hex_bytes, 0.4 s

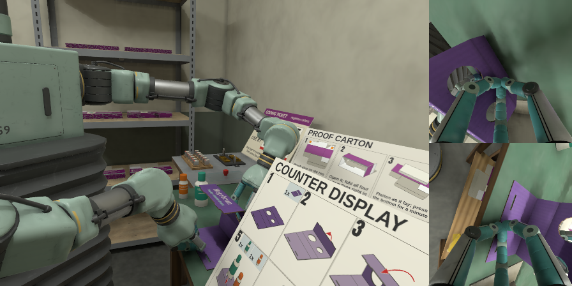R -38 399 602, 36 81 47, 86 -48 17, 0, tips 0 -3 145, 8 6 146, -5 7 145. L 78 350 650, -43 89 -17, 82 46 34, 0, tips 0 8 146, 6 -2 144, -7 -2 145. Base. Camera 413, 1 22 98, 100 -3 0

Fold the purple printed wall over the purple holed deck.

800800800800800800FFF8008008008008008008008008007FF9247E5B207F980DFFF800800800800800800800800800800800800
